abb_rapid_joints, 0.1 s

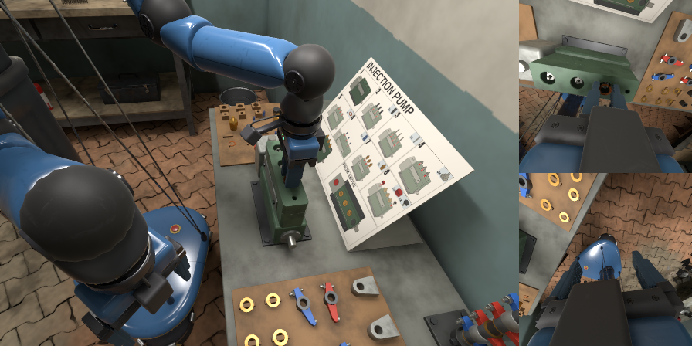R joints 30 -8 121 0 -113 0, 333 -360 182, 0 0 -100, -50 -87 0, 94. L joints -35 33 65 0 -98 49, 527 -102 177, 0 0 -100, 23 -97 0, 23. Torso joints 795. Base. Camera 476 -474 590, -2 67 -74, 100 7 3
T_ROB_R: MoveAbsJ [29.8,-8.3,121.3,0.1,-113.1,0.2], vmax, fine, tool0;
T_ROB_R: g_MoveTo 94.0;
T_ROB_L: MoveAbsJ [-35.4,33.0,64.6,0.0,-97.7,48.8], vmax, fine, tool0;
T_ROB_L: g_MoveTo 22.7;
Set_torso [795.3];
Set_base [0.0,0.0,0.0];

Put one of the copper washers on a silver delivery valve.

T_ROB_L: MoveAbsJ [-35.4,33.0,63.9,0.0,-96.8,48.8], vmax, fine, tool0;
T_ROB_L: g_MoveTo 21.6;
Set_base [-0.1,0.1,0.0];
